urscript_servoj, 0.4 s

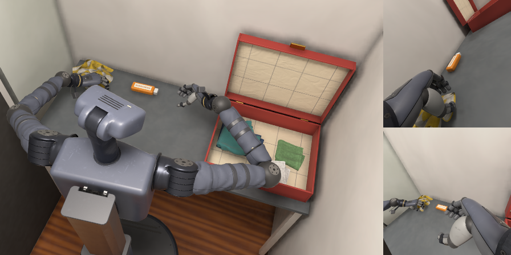R joints 49 65 -49 119 87 -42 52, 496 -133 282, -12 76 -64, 99 16 0, 47, tips 15 16 124, 21 77 125, 4 77 125, -12 78 121, -28 80 109. L joints 47 47 -61 61 126 -41 -77, 634 290 35, 21 -27 -94, -59 73 -34, 29, tips 15 -23 124, 21 -68 126, 4 -68 126, -13 -70 121, -28 -71 109. Torso joints 735. Base. Camera -425 -290 1484, 55 6 -83, 20 -98 7
servoj([0.8548, 1.1266, -0.8486, 2.0751, 1.5191, -0.7317, 0.9029]) # right
rq_move(131) # right
set_thumb([0.015, 0.016, 0.124]) # right
set_index([0.021, 0.077, 0.125]) # right
set_middle([0.004, 0.077, 0.125]) # right
set_ring([-0.012, 0.078, 0.121]) # right
set_little([-0.028, 0.080, 0.109]) # right
servoj([0.8255, 0.8274, -1.0622, 1.0564, 2.2068, -0.7193, -1.3467]) # left
rq_move(177) # left
set_thumb([0.015, -0.023, 0.124]) # left
set_index([0.021, -0.068, 0.126]) # left
set_middle([0.004, -0.068, 0.126]) # left
set_ring([-0.013, -0.070, 0.121]) # left
set_little([-0.028, -0.071, 0.109]) # left
set_torso([0.735])
set_base([0.000, 0.000, 0.0000])

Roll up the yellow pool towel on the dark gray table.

set_thumb([0.015, 0.015, 0.124]) # right
rq_move(215) # left
set_thumb([0.015, -0.030, 0.124]) # left
set_index([0.021, -0.058, 0.126]) # left
set_middle([0.004, -0.059, 0.126]) # left
set_ring([-0.013, -0.064, 0.121]) # left
set_little([-0.028, -0.063, 0.109]) # left
set_base([0.000, 0.000, 0.0002])
